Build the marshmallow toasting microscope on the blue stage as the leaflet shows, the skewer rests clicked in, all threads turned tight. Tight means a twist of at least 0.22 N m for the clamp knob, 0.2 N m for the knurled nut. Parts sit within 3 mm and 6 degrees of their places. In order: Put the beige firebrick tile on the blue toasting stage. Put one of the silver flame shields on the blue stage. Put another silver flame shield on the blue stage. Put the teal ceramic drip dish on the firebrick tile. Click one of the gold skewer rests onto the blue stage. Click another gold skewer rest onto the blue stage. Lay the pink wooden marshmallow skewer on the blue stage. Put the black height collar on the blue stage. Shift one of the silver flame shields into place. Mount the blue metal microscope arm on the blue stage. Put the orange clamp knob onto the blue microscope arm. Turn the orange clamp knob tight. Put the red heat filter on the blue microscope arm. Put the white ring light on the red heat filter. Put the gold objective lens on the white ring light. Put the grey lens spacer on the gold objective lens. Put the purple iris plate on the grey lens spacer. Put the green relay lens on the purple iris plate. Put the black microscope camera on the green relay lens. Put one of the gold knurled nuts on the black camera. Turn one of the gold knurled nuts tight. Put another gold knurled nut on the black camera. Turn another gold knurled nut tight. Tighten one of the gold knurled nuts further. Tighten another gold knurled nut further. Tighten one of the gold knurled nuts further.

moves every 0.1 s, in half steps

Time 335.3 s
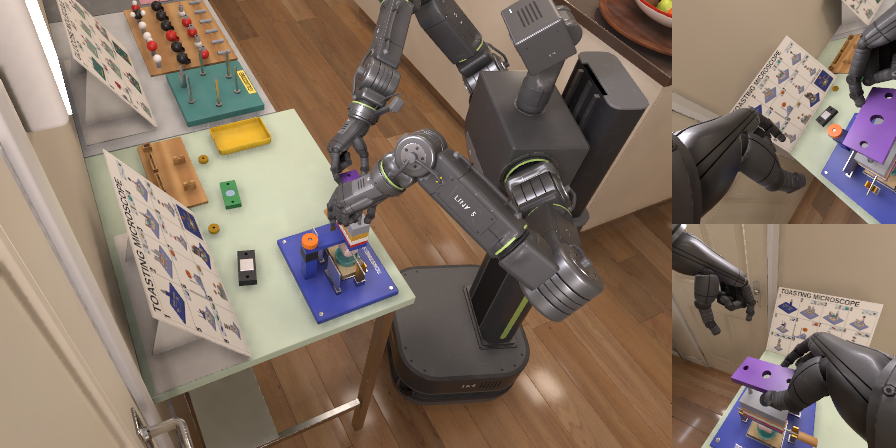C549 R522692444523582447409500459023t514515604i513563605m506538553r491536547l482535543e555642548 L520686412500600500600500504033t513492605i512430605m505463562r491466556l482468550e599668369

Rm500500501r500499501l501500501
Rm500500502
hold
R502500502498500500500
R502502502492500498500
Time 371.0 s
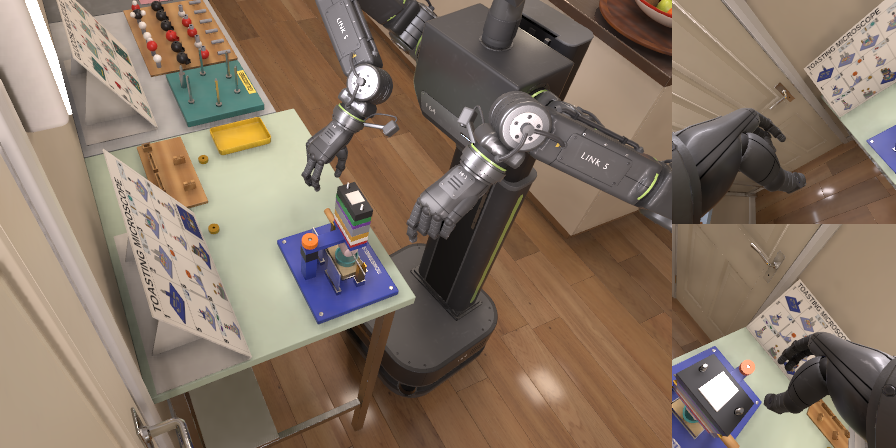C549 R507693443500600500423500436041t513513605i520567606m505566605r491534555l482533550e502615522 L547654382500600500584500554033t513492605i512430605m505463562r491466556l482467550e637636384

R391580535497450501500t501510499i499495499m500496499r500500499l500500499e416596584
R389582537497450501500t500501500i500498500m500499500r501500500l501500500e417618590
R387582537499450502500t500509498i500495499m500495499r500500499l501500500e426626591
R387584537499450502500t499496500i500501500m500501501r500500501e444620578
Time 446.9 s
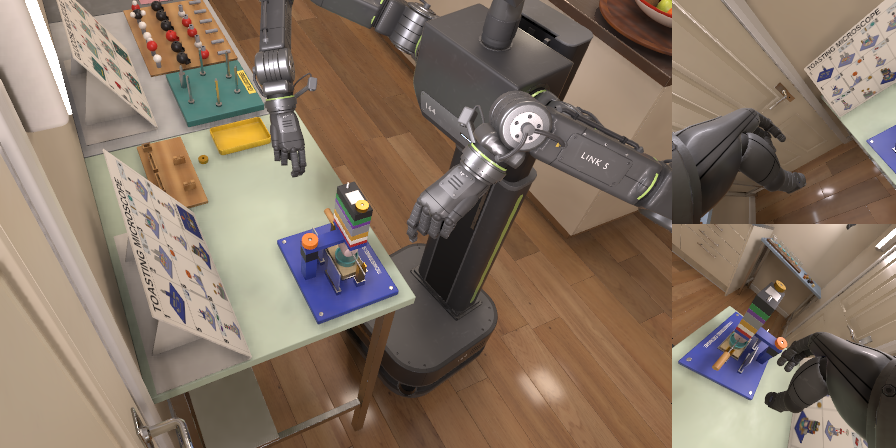C549 R490704466500600499530499405037t513514605i520564605m505564605r492534555l482533550e487643558 L547654382500600500584500554033t513492605i512430605m505463562r491466556l482467550e637636384

R403556590502510501500e509554572
R404556593502510501500e513548565
R405554591502510501500
R405554591502510501500
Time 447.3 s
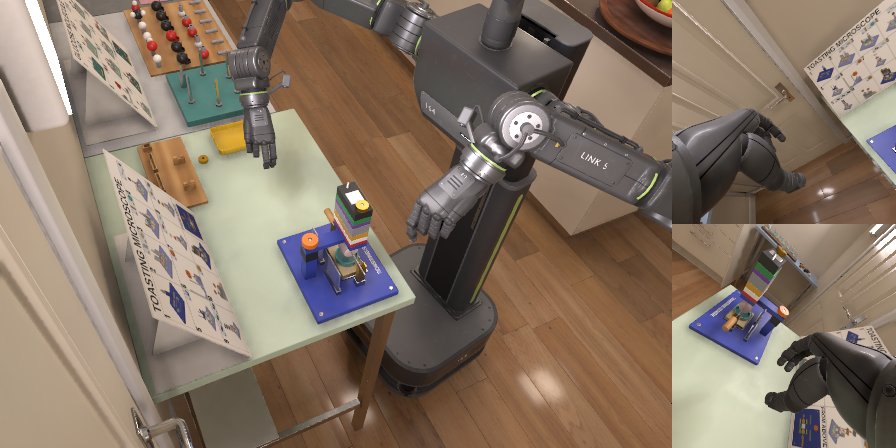C549 R475713480500600500525499403037t513514605i520564605m505564605r492534555l482533550e489651570 L547654382500600500584500554033t513492605i512430605m505463562r491466556l482468550e637636384

R405554591500510500500
R403554590500510500500
R403554590502510501500e508530521
R403554590502510501500e504522512
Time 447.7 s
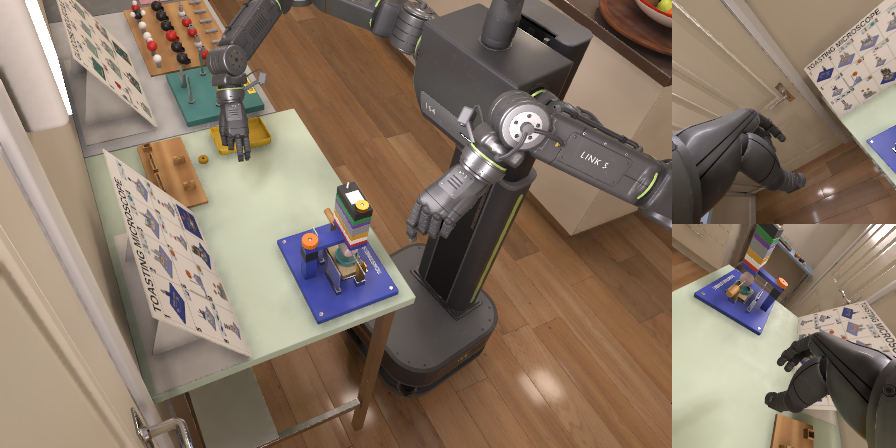C549 R459722494501600500519499402037t513514605i520564605m505564605r492534555l482533550e491658576 L547654382500600500584500554033t513492605i512430605m505463562r491466556l482467550e637636384

R406554590502510501500
R406554590501510503500
R406554590501510503500
R404556589501510503500
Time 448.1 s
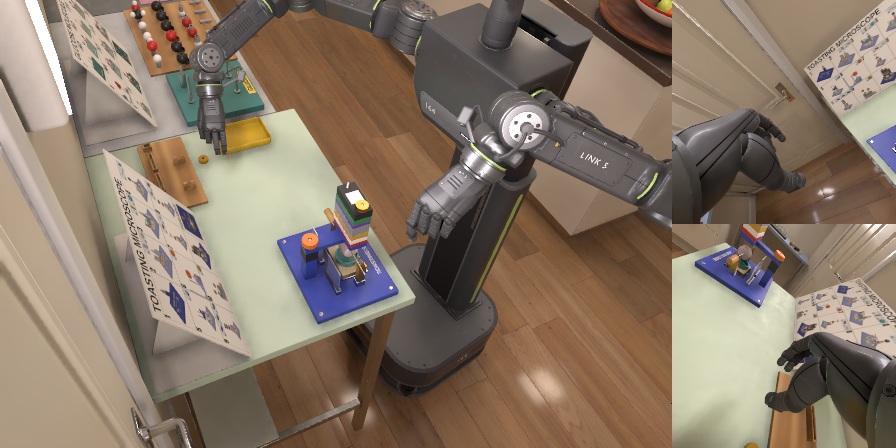C549 R444731509501600500514500401037t513514605i520564605m505564605r492534555l482533550e491662577 L547654382500600500584500554033t513492605i512430605m505463562r491466556l482468550e637636384

R409562585502510501500
R417568575501508503500
R442574555501506503500
R465574533
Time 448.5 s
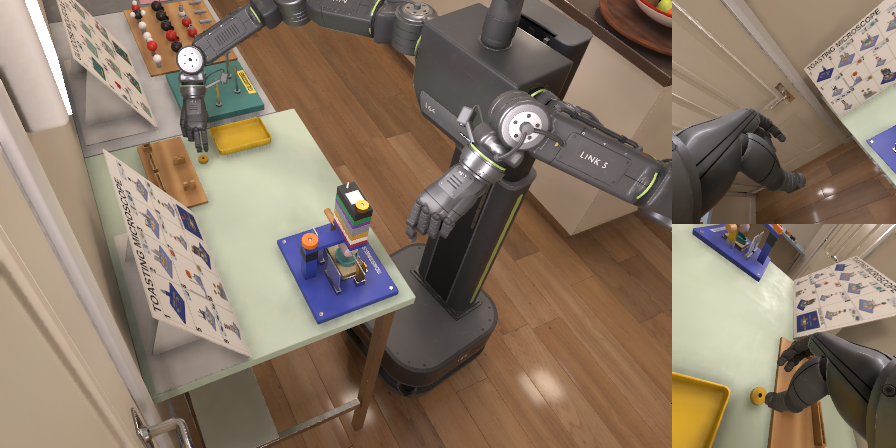C549 R431742520501600500510500401037t513514605i520564605m505564605r492534555l482533550e489669572 L546654382500600500584500554033t513492605i512430605m505463562r491466556l482468550e637636384

R486554515
hold
hold
R503502499
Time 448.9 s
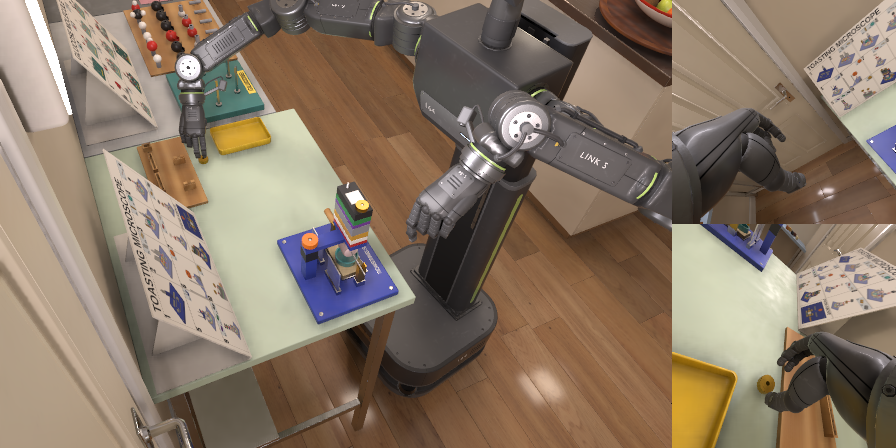C549 R430747521500600500510500400037t513514605i520564605m505564605r492534555l482533550e488673569 L547654382500600500584500554033t513492605i512430605m505463562r491466556l482467550e637636384

hold
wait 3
R504498498
hold
R504498498
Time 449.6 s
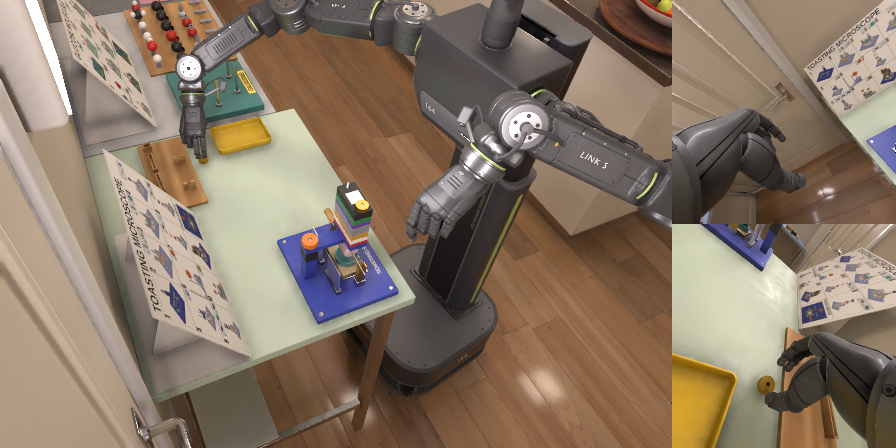C549 R430747521500600500510500400037t513514605i520564605m505564605r492534555l482533550e488673569 L547654382500600500584500554033t513492605i512430605m505463562r491466556l482468550e637636384

hold
hold
hold
R500514500e498522492
R500530500e497536486
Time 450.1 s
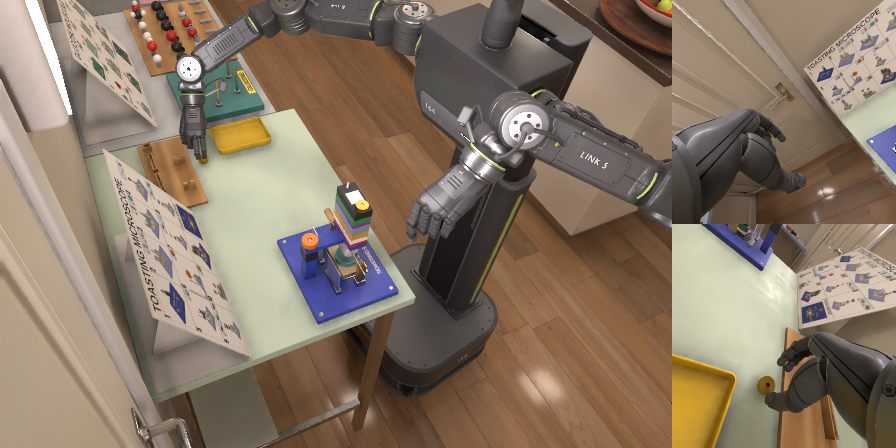C549 R430748521500600500510500400037t513514605i520564605m505564605r492534555l482533550e488673569 L547654382500600500584500554033t513492605i512430605m505463562r491466556l482468550e637636384

R500544500
R500546500
R503534499
R503518499500500500500
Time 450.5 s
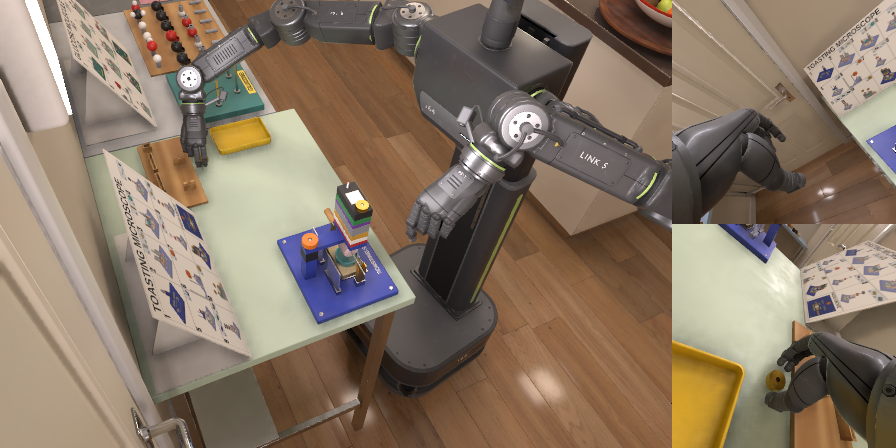C549 R430755521500600500510500400037t513514605i520564605m505564605r492534555l482533550e487679566 L546654382500600500584500554033t513492605i512430605m505463562r491466556l482468550e637636384

hold
hold
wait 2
R502498501t500505500i500495500m500495500
hold
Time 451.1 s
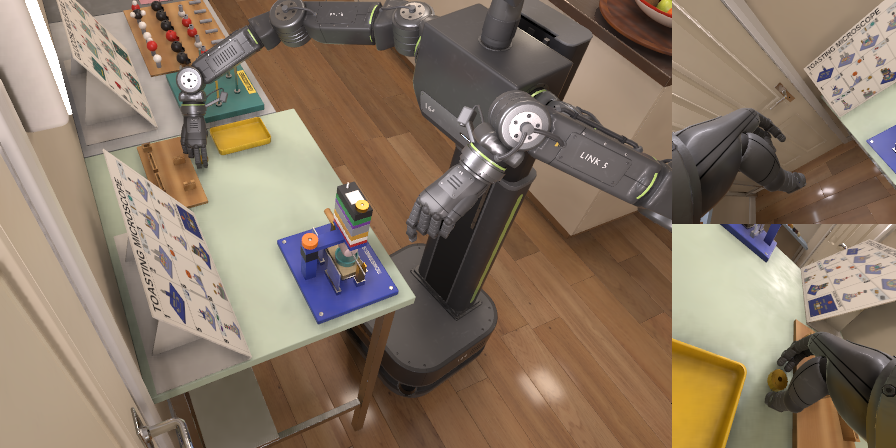C549 R430756521500600500510500400035t513515605i520563605m505563605r492534555l482533550e487680566 L547654382500600500584500554033t513492605i512430605m505463562r491466556l482468550e637636384

Rt500505500i500495500m500495500
Rt500504500i500495500m500495500
Rt500504500i500495500m500495500
Rt500505500i500494500m500495500
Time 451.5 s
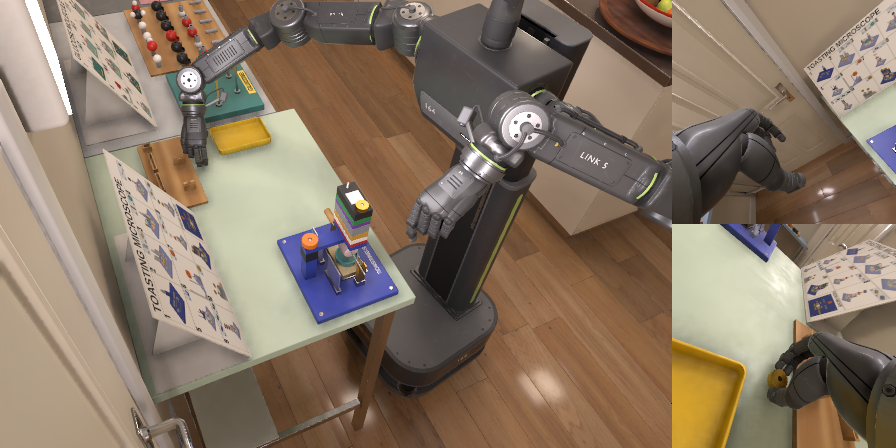C549 R430755521500600500510500400023t513521605i520556605m505556605r492534555l482533550e487680566 L547654382500600500584500554033t513492605i512430605m505463562r491466556l482467550e637636384

Rt500505500i500494500m500495500
Rt500503499i500498499m500499499
Rt501511497i499496498m500496498r499500499l501500499
Rt502518494i498493497m500494497r500500497l501500498
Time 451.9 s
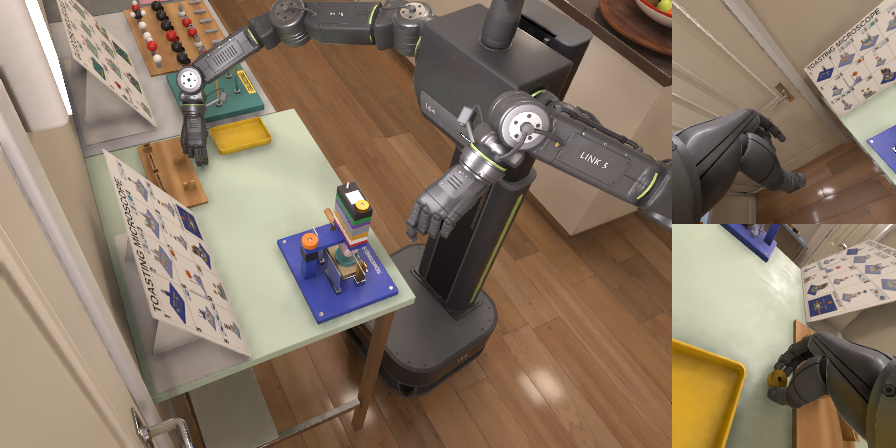C549 R430755521500600500510500400020t513522605i520554605m505555605r492534555l482533550e487680566 L547654382500600500584500554033t513492605i512430605m505463562r491466556l482467550e637636384

R503484499t502519494i498492497m500492497
R503458499i499490498m500491497l500500498
R517434487500494500500i499490497r500500498l500500498
R544422468500482500500r500500498
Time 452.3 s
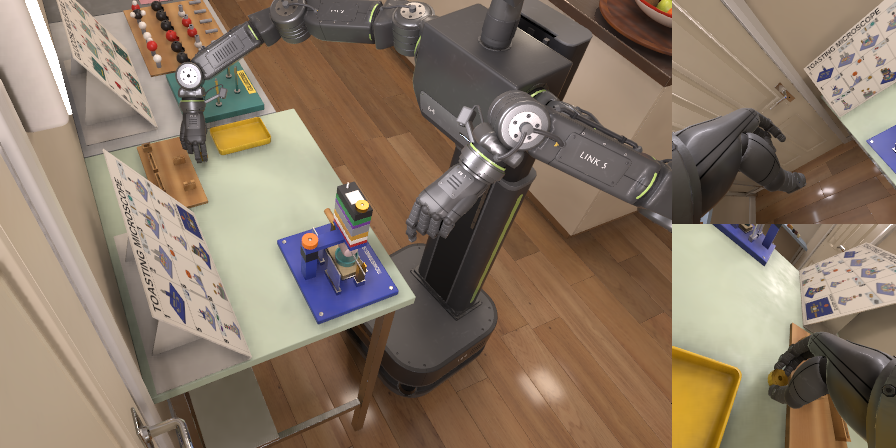C549 R430751520500600500510500401018t513523604i521554606m506555605r492534552l482533547e488677568 L546654382500600500584500554033t513492605i512430605m505463562r491466556l482467550e637636384

R569420447500472500500r499500498l500500498
R585422433498464499500
R593424427498460499500r500500498l500501498
R598428422498458499500
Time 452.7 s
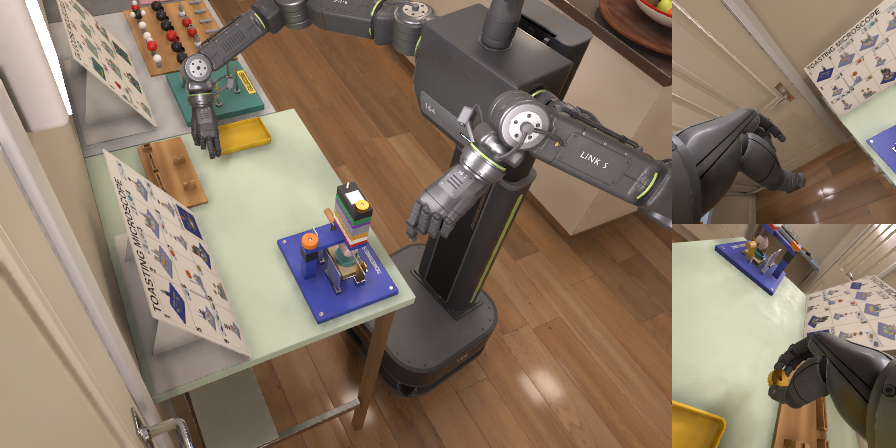C549 R442739511500600500527500404018t513523604i521554605m506554605r492534550l482533545e489671573 L547654382500600500584500554033t513492605i512430605m505463562r491466556l482467550e637636384

R598428422500456500500
R599428421500456500500r500501499l500501499
R599428421501456498500e488472478
R601430422499456497500
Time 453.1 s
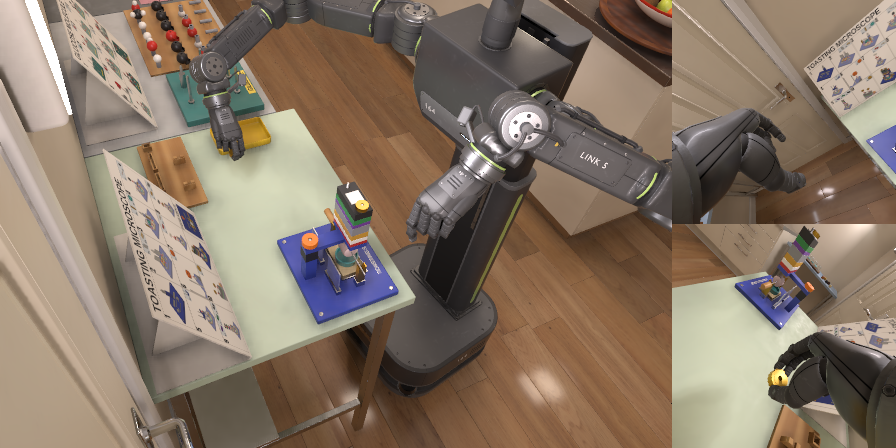C549 R457728498499600500549500413018t513523604i521554605m506554605r492534548l482535543e489667573 L547654382500600500584500554033t513492605i512430605m505463562r491466556l482468550e637636384

R599430421499456497500
R600430424499456497500r500501499
R599428421500458500500
R599430421500458500500e478474437
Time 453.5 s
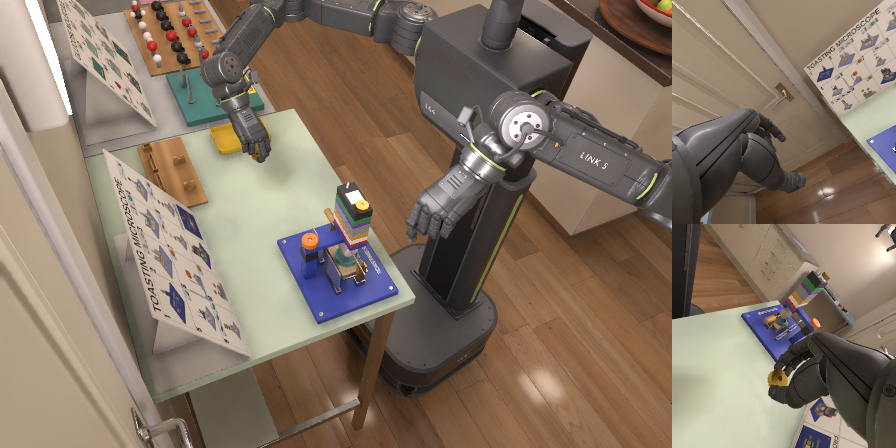C549 R472717486500600500568500426018t513523604i521554605m506554605r492535547l482535543e486664567 L547654382500600500584500554033t513492605i512430605m505463562r491466556l482468550e637636384

R598428422500458500500e480468431
R600430424499456497500e481466422
R600430424499458497500
R600430424498458499500
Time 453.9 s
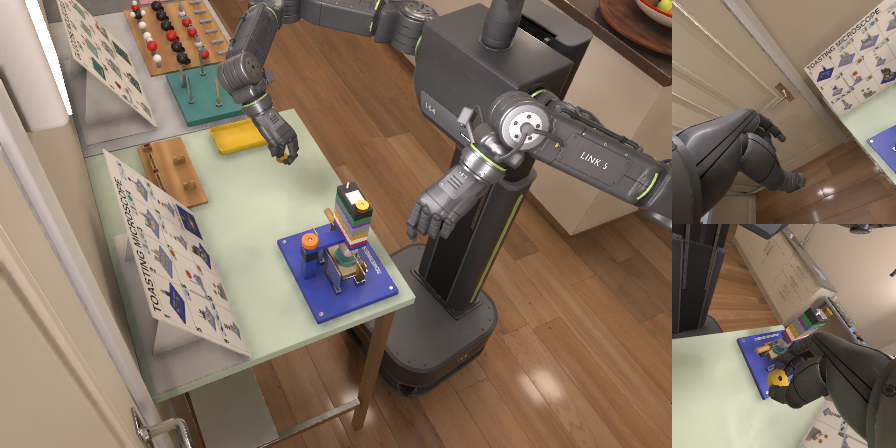C549 R488706473500600500583500444018t513523604i521554605m506554605r492535547l482535543e483658556 L547654382500600500584500554033t513492605i512430605m505463562r491466556l482468550e637636384

R598430422500458500500e492458403
R597430424500458500500e499448396
R597430424500458500500e506446388
R597432424498458499500e513454385
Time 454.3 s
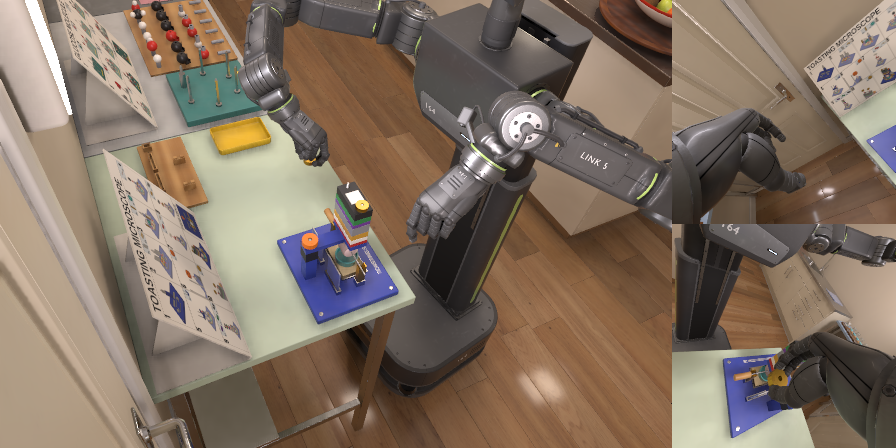C549 R503695460500600500594500465018t513523604i521554605m506554605r492535547l482535543e482651540 L547654382500600500584500554033t513492605i512430605m505463562r491466556l482468550e637636384

R597436424498458499500e522452386
R596446426498458499500e532448385
R579474441500466500500
R552514462500478500500
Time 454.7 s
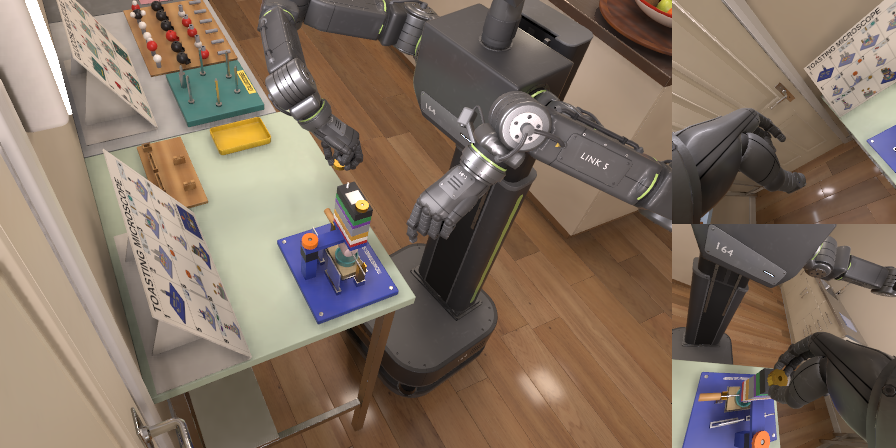C549 R517686448500600500599500487018t513523604i521554605m506554605r492535547l482535543e486643522 L547654381500600500584500554033t513492605i512430605m505463562r491466556l482468550e637636384

R525536483
R508532498
hold
hold
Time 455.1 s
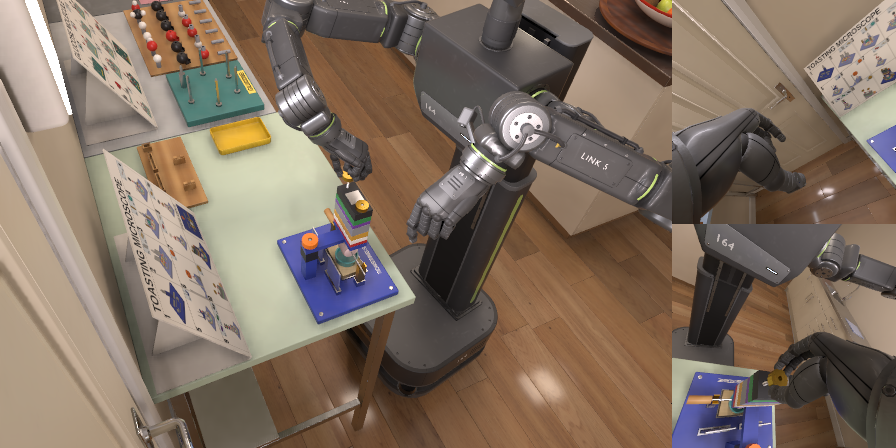C549 R520691446500600501600500491018t513523604i521554605m506554605r492535547l482535543e487645518 L547654382500600500584500554033t513492605i512430605m505463562r491466556l482468550e637636384

hold
hold
hold
hold
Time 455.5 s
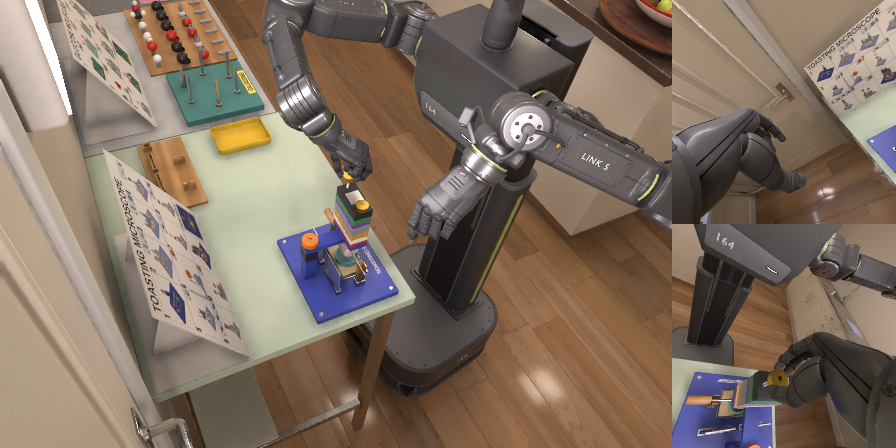C549 R521691446500600500600500491018t513523604i521554605m506554605r492535547l482535543e487645518 L547654381500600500584500554033t513492605i512430605m505463562r491466556l482467550e637636384

hold
R498500506t503517495m499491496r499501499
hold
hold
hold
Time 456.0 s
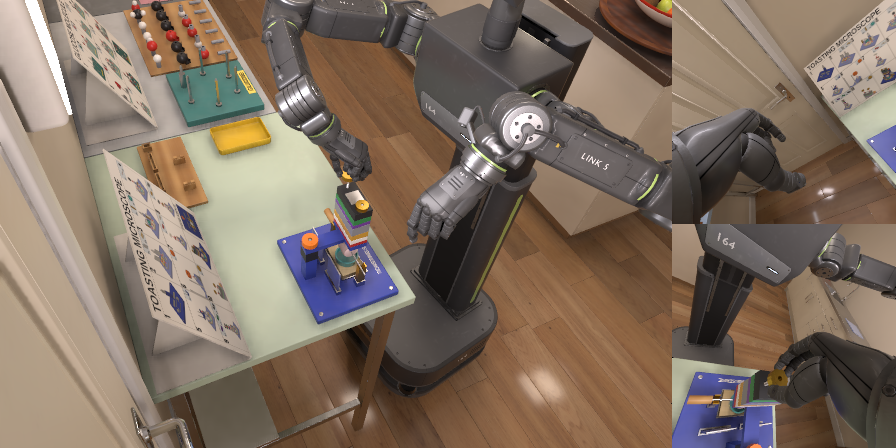C549 R520691446500600500600500491018t514523604i521554605m505554605r491536547l482535543e487645518 L547654381500600500584500554033t513492605i512430605m505463562r491466556l482467550e637636384

R500508504
R501516506
R502522504
R502522504
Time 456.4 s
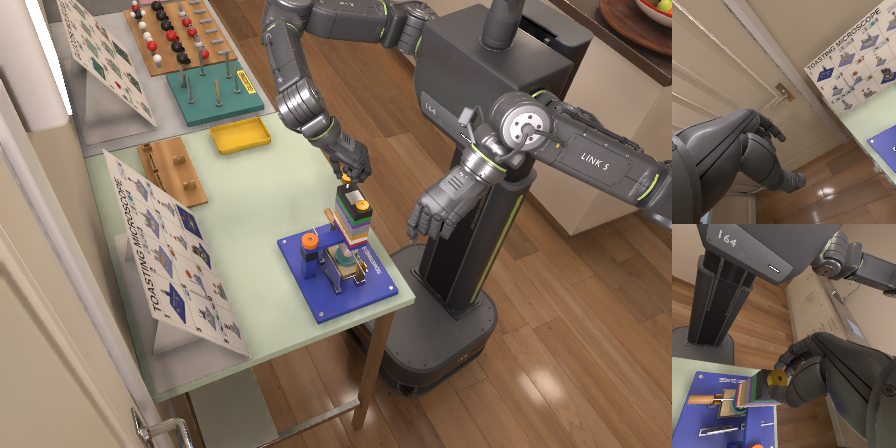C549 R520693446500600500600500491018t514523604i520554605m505554605r491536547l482535543e486647518 L547654381500600500584500554033t513492605i512430605m505463562r491466556l482468550e637636384

R501520503
R501516503
R501512503
Rt500518495m500493498
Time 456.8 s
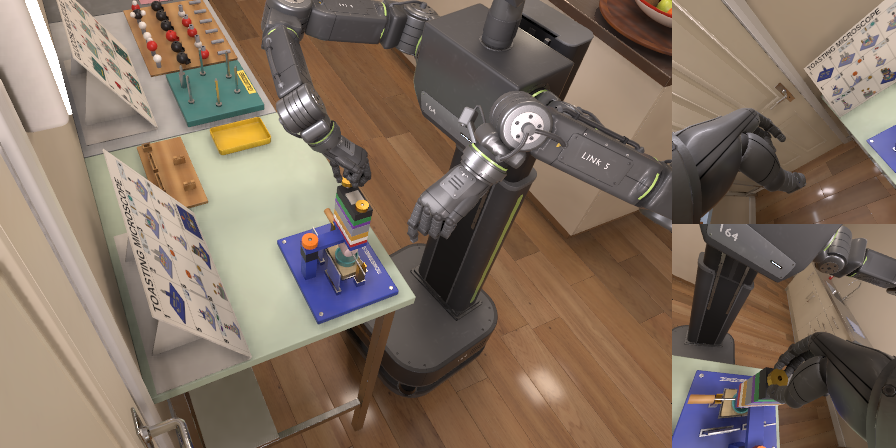C549 R521696446500600500600500491018t514523604i520554605m505553604r491536547l482535543e486648518 L547654382500600500584500554033t513492605i512430605m505463562r491466556l482468550e637636384

hold
hold
hold
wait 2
R500498504498506499500t500516495e500492507
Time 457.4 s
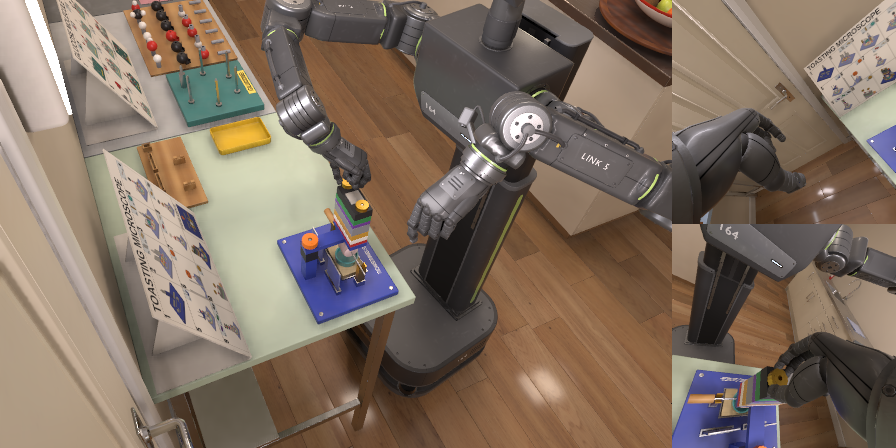C549 R521696446500600500600500491018t513524605i521554605m505554605r491536547l482535543e486648518 L547654381500600500584500554033t513492605i512430605m505463562r491466556l482467550e637636384

R500498504498540499500e495484530
R500498504500578500500t500515496
R500498504500610500500e495456579
R500498504500624500500t502514496i498491498
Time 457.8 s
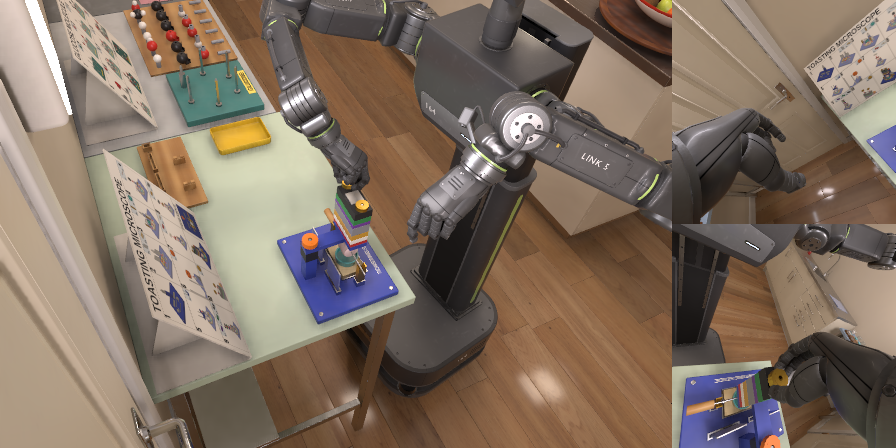C549 R521696446499600501592501460018t512524605i521554605m505554605r491536547l482535543e485644525 L547654382500600500584500554033t513492605i512430605m505463562r491466556l482468550e637636384

R498498503498630499500e524408567
R499498502497630498500
R501498503497628498500e598326505
R503498502497622498500
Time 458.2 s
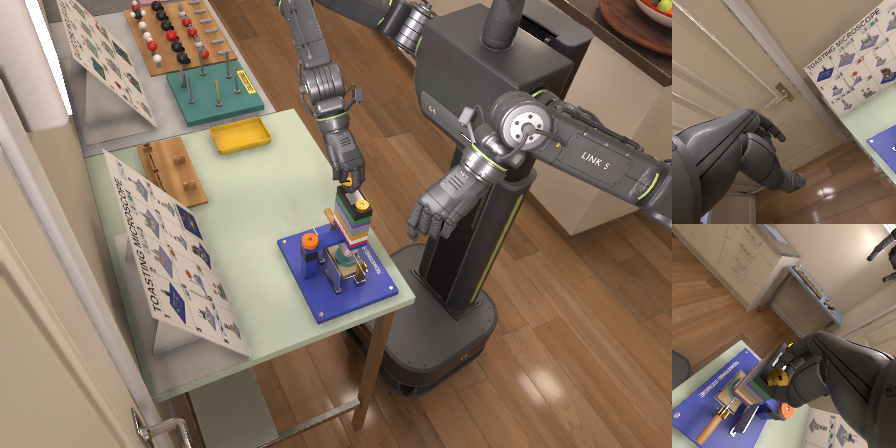C549 R521697446499600501543501410018t513523605i520554606m505554605r491536547l482535543e492627533 L547654382500600500584500554033t513492605i512430605m505463562r491466556l482467550e637636384

R500498504497598498500
R497498508498572499500i498493498m500495498e673360432
R497498508500550500500e604430459
R497498508502538501500e531482489
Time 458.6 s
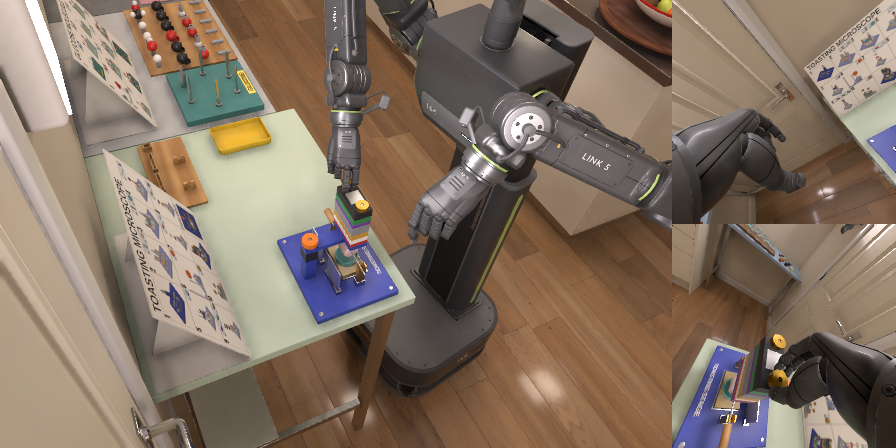C549 R521696446500600500499500400018t511522605i520553606m505554605r491536547l482535543e517601524 L547654381500600500584500554033t513492605i512430605m505463562r491466556l482467550e637636384

R497498505500534500500e481510507
R497498505499532502500t504515496i499492497m500492497e461522513
R498498503497532501500
R501498503499532502500e464526505
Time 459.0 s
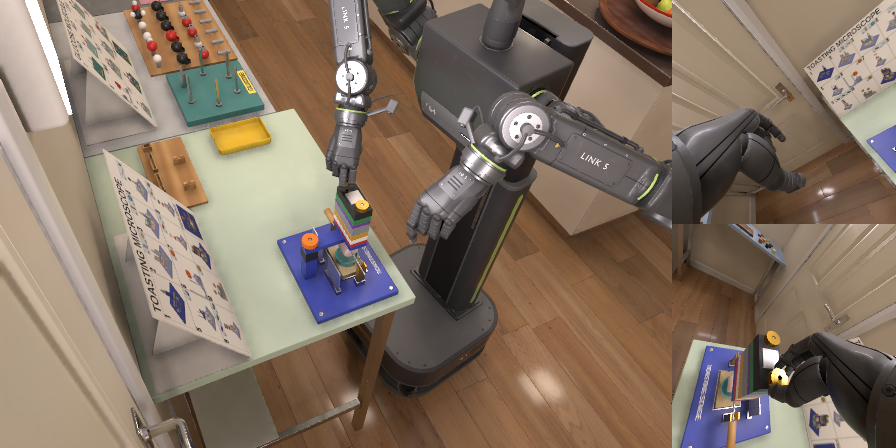C549 R521696447500600500481500402018t514524605i520555606m505554605r491536547l482535543e514603525 L547654382500600500584500554033t513492605i512430605m505463562r491466556l482467550e637636384

R501498503500544500500t500513496i498490497e462530500
R501498503500570500500
R498498503500598500500e494518456
R499498502500618500500e504520434
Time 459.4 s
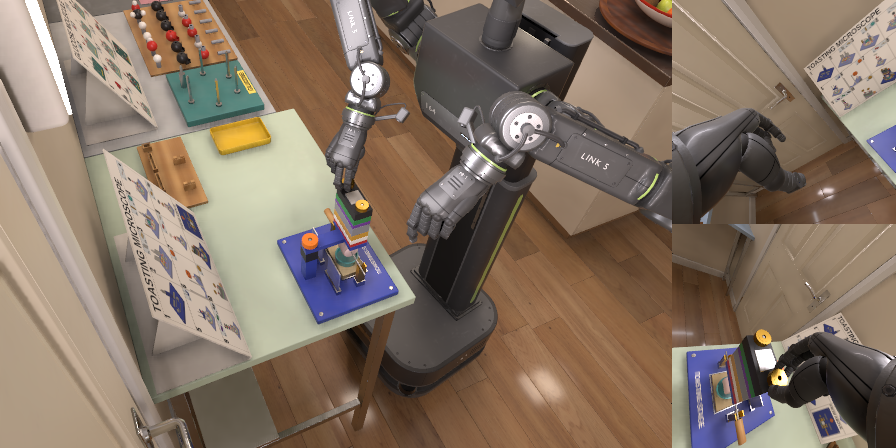C549 R521696446500600500450501413018t513523605i520554605m505554605r491536547l482535543e510606523 L547654382500600500584500554033t513492605i512430605m505463562r491466556l482467550e637636384

R501498503499628502500
R500498504499630502500
R501498506499616502500t502516496i499492498m500494498
R501498506501578503500
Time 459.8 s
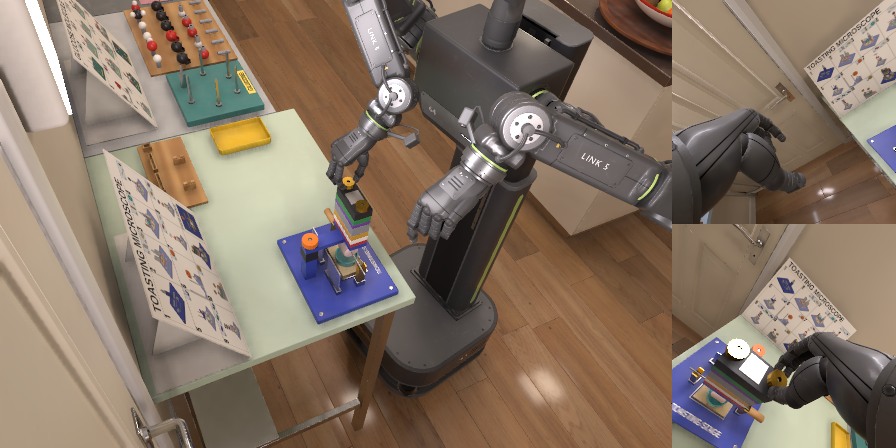C549 R520696446501600500406500465019t512522605i520553605m505553605r491536547l482535543e515608510 L547654381500600500584500554033t513492605i512430605m505463562r491466556l482467550e637636384

hold
R500498504500516500500
hold
hold
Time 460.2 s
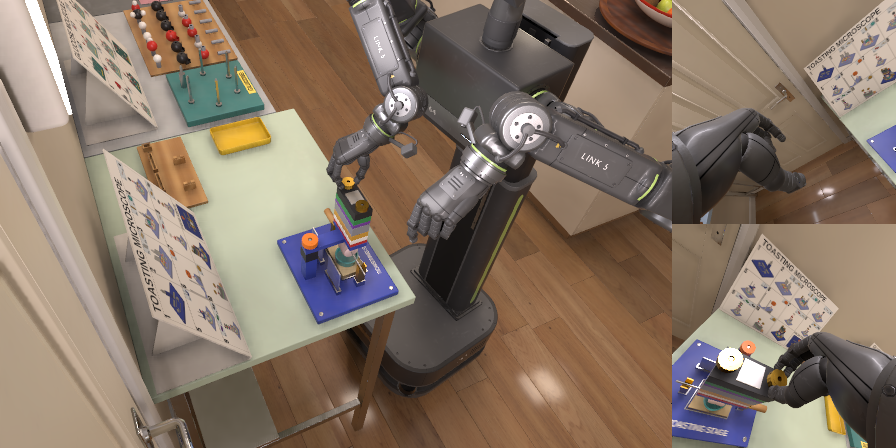C549 R521696446500600500402500482018t513522605i520553606m505553605r491536547l482535543e517608507 L547654381500600500584500554033t513492605i512430605m505463562r491466556l482467550e637636384

hold
Rt501510497i499495498m500496498
R500500504500492500500t500502500i500499500m500499500
R500500504500456500500t500499500i500501500m500501500
R501500503500416500500t500499500i500502500m500502500e422532560
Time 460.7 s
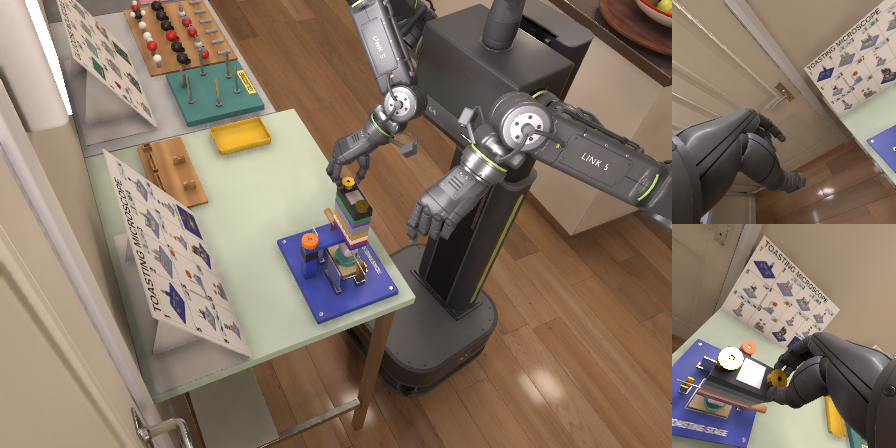C549 R520696446500600500403500477021t513521605i521554606m505554606r491536547l482535543e516608508 L547654381500600500584500554033t513492605i512430605m505463562r491466556l482467550e637636384

R501500503500384500500t500499500i500502500m500502500e392554588
R500500504498370499500t500498500i500503500m500503500
R500500504497364501500t500496500i500506500m500505500r500499502l500499502e412558606
R501500506497364501500t500498500i499505500r500499503l500498503
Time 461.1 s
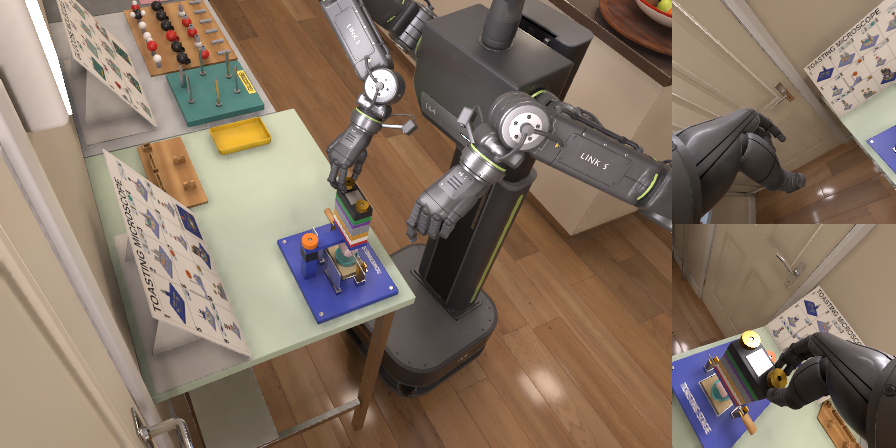C549 R520697446501600501437501422027t513518605i521558606m505558606r491536547l482535543e501616522 L546654382500600500584500554033t513492605i512430605m505463562r491466556l482467550e637636384

R502498504497366501500r500498506l501498503
R503496502496372500500r500500504l501499504
R500496500497376498500i500499500r500500502e445580550
R498496499497376498500r500500502l500500502
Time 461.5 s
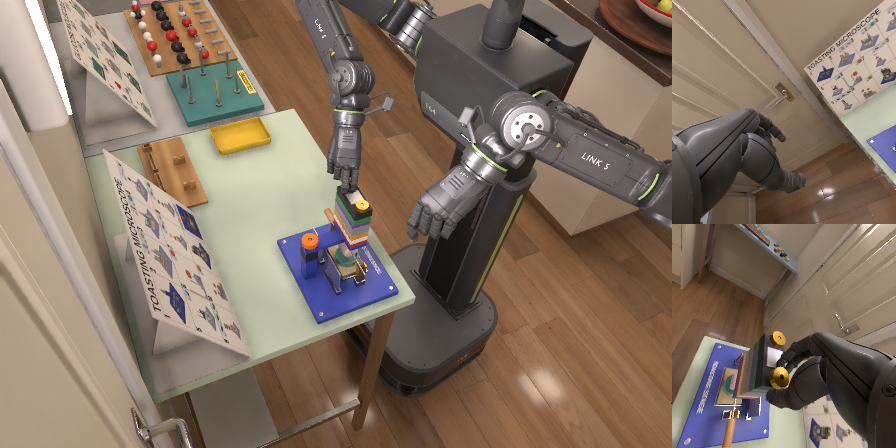C549 R521697447499600502503502400031t513517605i520561606m505561606r491535552l482533548e493624534 L547654382500600500584500554033t513492605i512430605m505463562r491466556l482467550e637636384

R497498501497374498500l500500502
R497498501496368495500r500500502
R501498503496364495500
R503498502497362493500r500500501e484590431
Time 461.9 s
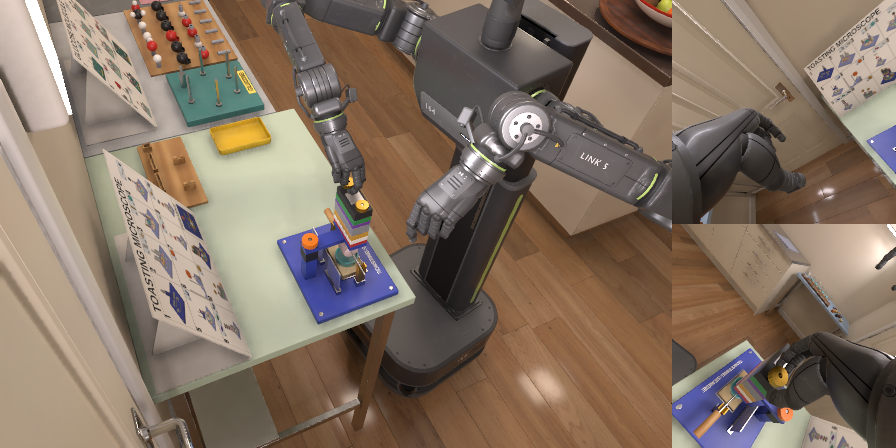C549 R520697447498600501566502425030t513518605i520560606m505561606r491534554l482533550e484644533 L547654382500600500584500554033t513492605i512430605m505463562r491466556l482467550e637636384

R506496502499382494500
R506496502499422494500r500499501e505524444
hold
hold
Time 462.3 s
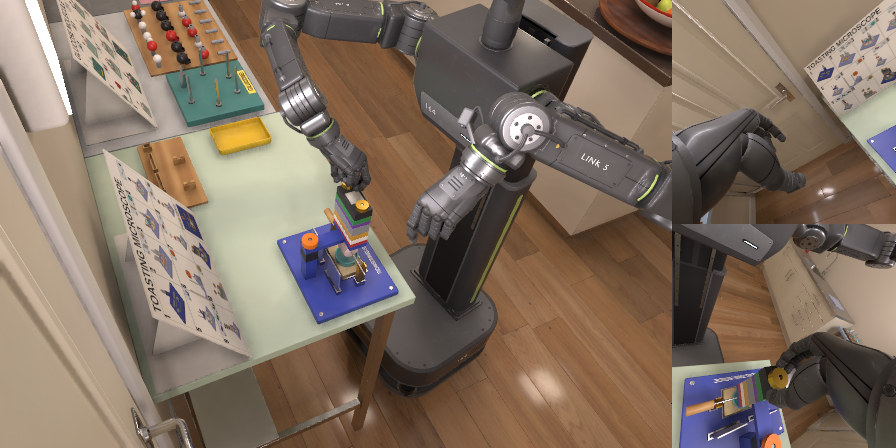C549 R520697446500600500594500467030t513518605i520560606m505561606r491534556l482533550e484650524 L547654381500600500584500554033t513492605i512430605m505463562r491466556l482468550e637636384

hold
hold
hold
Rt500507500i500493500m500494500
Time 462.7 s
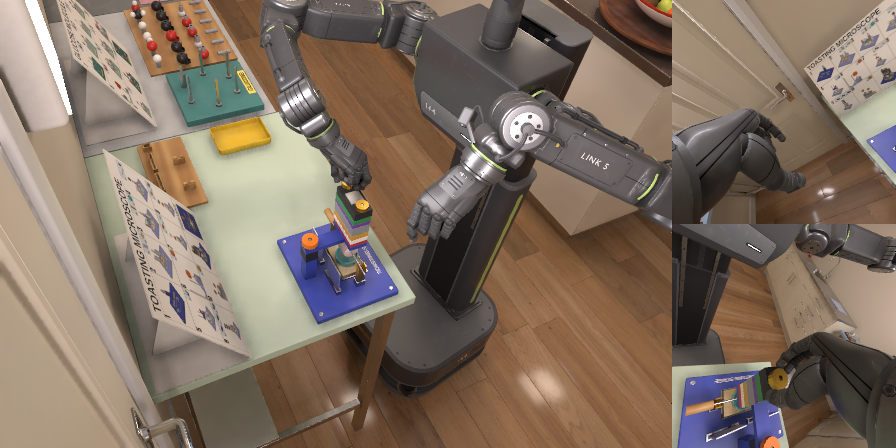C549 R520696447501600500595499469030t513518605i520560606m505561606r491534556l482533550e484650524 L547654382500600500584500554033t513492605i512430605m505463562r491466556l482467550e637636384

hold
R501500503499502502500t500507500i500493500m500494500
Rt500502499i500498499
Rt500507498i499495499m500497499r500500499
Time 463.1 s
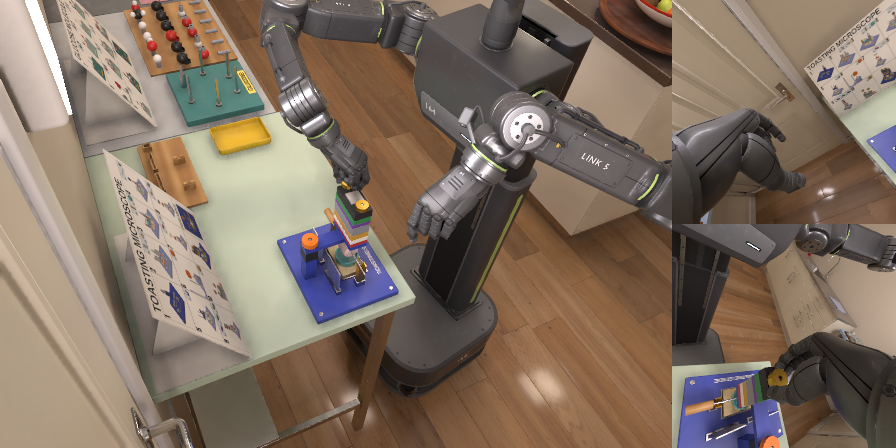C549 R521697446500600500595500468021t513522605i520555606m505556606r491534556l482533550e484650524 L547654382500600500584500554033t513492605i512430605m505463562r491466556l482468550e637636384

R500500504500510500500t501513496i499493497m500495497r500500498l501500498
R498500503500544500500t501517494i499490497m500493496r500500497
R499500502500584500500t501516495m500493497e499464554
R501498503500614500500r500500498l501500498
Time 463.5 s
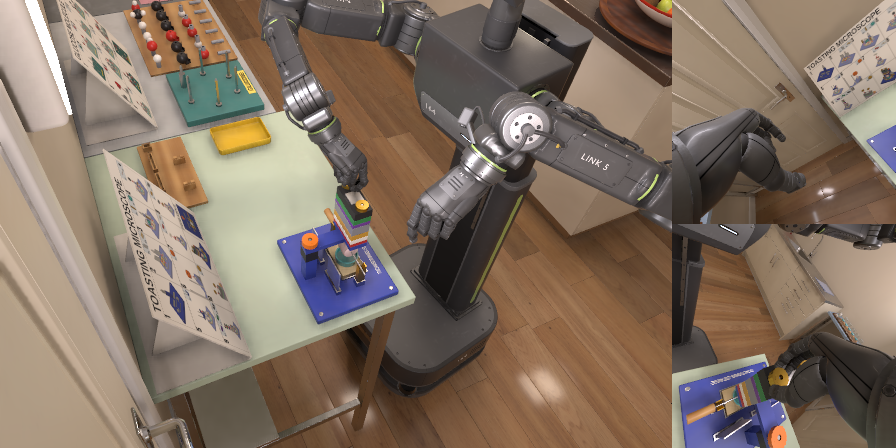C549 R520697446499600501583501445018t512524604i521555605m505555605r492533553l482533548e484648528 L547654381500600500584500554033t513492605i512430605m505463562r491466556l482467550e637636384

R501498503498628499500t502515496r500500498e524402560
R501498503497628498500r500500498l500500498
R501498503497622498500
R501498503497616498500r500500498l500500498e566376492
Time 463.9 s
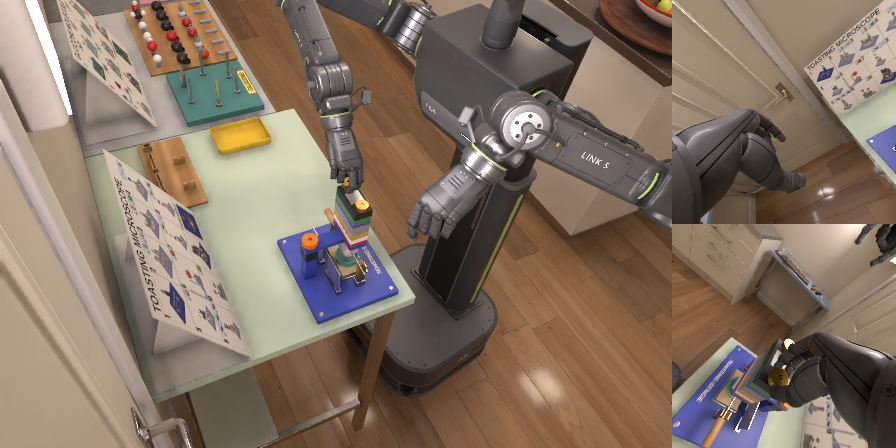C549 R520697446499600501529501404018t513524604i521554605m505555605r492533551l482533546e489631535 L547654382500600500584500554033t513492605i512430605m505463562r491466556l482468550e637636384

R501498503498614499500e557408477
R501498503498616499500
R501498503498624499500t503515495i497491497r500501498l500501499
R499496502497632501500e549458422
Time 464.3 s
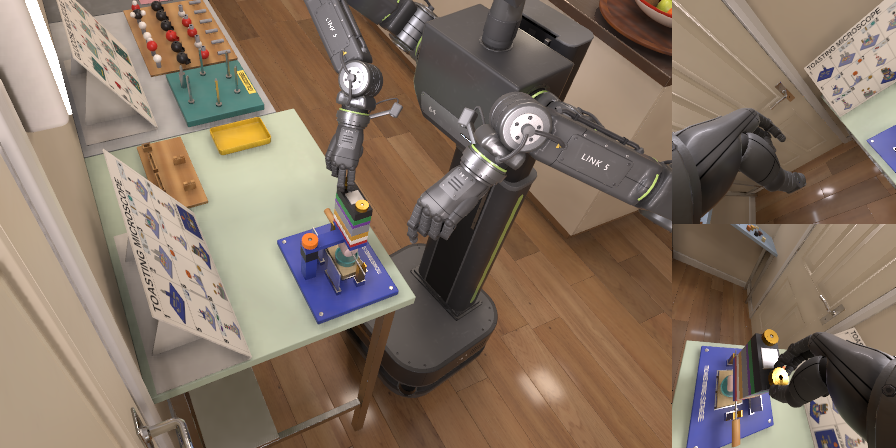C549 R521697447501600502466502406018t513524604i521555605m505555605r492534549l482533544e497618530 L547654381500600500584500554033t513492605i512430605m505463562r491466556l482468550e637636384

R499496502496636502500
R499498502498638503500e569464394
R499498502498638503500r500501499l500501499e583464391
R501498503499624502500
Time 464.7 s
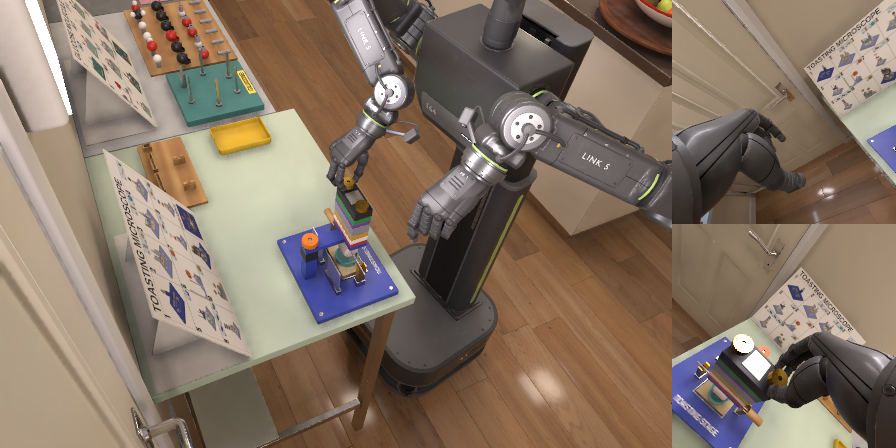C549 R521697446501600500411501455018t514523604i520554605m505554605r492535548l482534543e507612515 L547654381500600500584500554033t513492605i512430605m505463562r491466556l482468550e637636384

R501498503499588502500
hold
hold
Ri499492498m500496498r500501499
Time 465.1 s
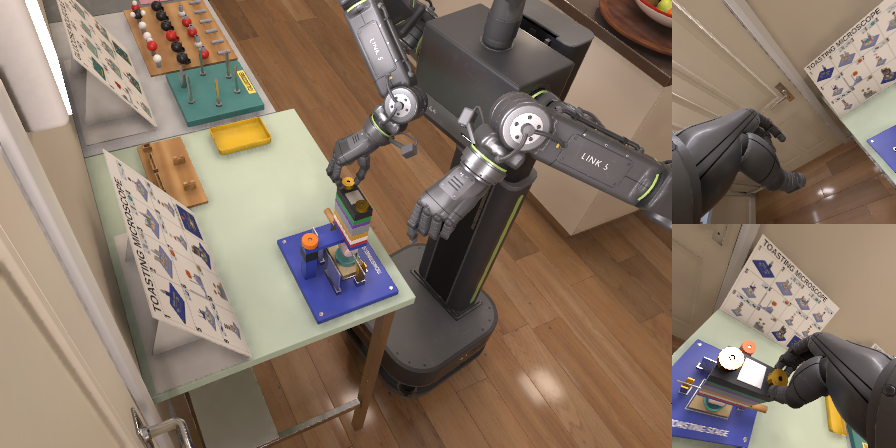C549 R521697446500600499402500482018t513523604i520554605m505554605r492535547l482535543e513611507 L547654381500600500584500554033t513492605i512430605m505463562r491466556l482468550e637636384

hold
hold
Rt501511497i499495498m500497499
R499498502500492500500t500502500i499499500m500499500
R499498502500456500500t500499500i500501500m500501500e484498530
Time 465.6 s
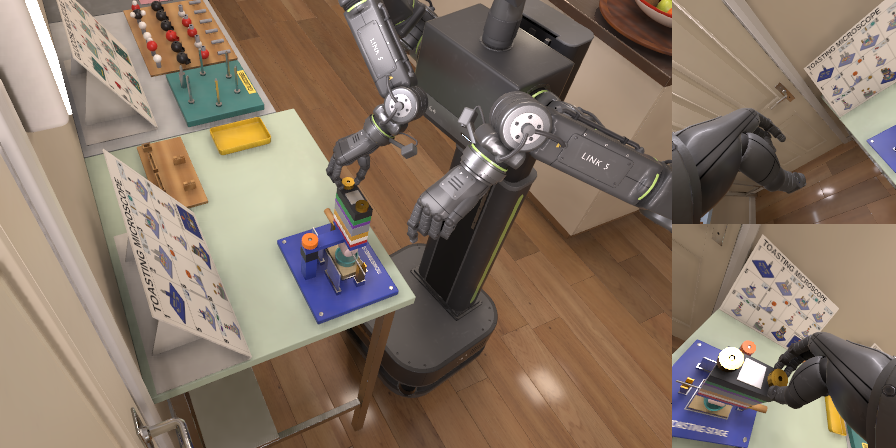C549 R520697446500600500402500480020t513521605i520554605m505554605r492536547l482535543e514611507 L547654381500600500584500554033t513492605i512430605m505463562r491466556l482468550e637636384

R501498503501416498500t500499500i500502500m500501500e447514561
R500498504501384498500t500499500i500502500m500502500e419534588
R501500506500370500500t500498500i500503500m500503500
R500500504498364499500t500497500i500504500m500504500
